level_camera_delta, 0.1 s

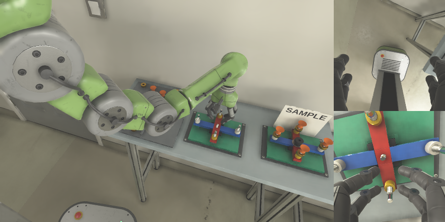R 215 658 571, 0 100 0, -87 0 49, 29, tips 18 -22 147, 18 22 147, -18 23 146, -18 -23 146. L -431 552 646, 0 100 0, 100 0 2, 126, tips 18 74 147, 18 -74 147, -18 -74 147, -18 74 147. Base. Camera 721, 0 74 67, 100 0 0

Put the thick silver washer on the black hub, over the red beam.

R500474501500500500499t500500500i500500500m500500500r500500500 L500500500
